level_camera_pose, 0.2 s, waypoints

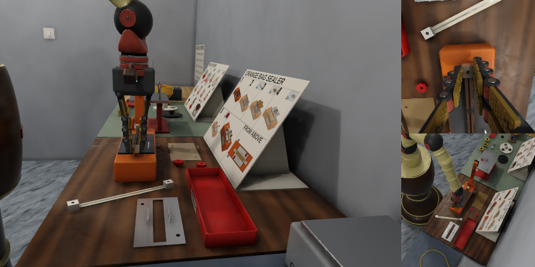R -149 216 645, 0 100 0, -99 0 -17, 17. Base. Camera 312, 1 28 96, 100 -5 0
R463554411500600500401500483017 B500500500

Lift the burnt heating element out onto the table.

R463550411499600500401500483008
